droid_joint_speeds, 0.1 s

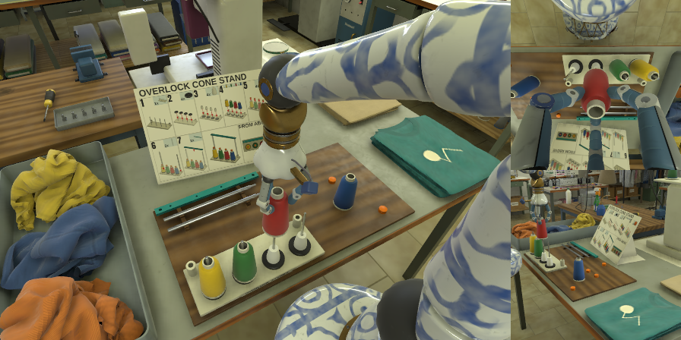R joints -24 -6 -16 124 -2 61 -50, 363 38 264, 0 0 -100, 51 86 0, 39, tips 0 -27 146, 23 14 146, -24 14 147. Torso joints 540. Base. Camera 28 261 732, 63 -33 -70, -47 -88 -1

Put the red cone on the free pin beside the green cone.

[0.01, 0.10, -0.01, 0.13, 0.03, -0.23, -0.04, 0.83, 0.000, 0.000, 0.000, 0.000, 0.000, 0.000, 0.000, 0.000, 0.000, 0.000, 0.000, 0.000, 0.00]
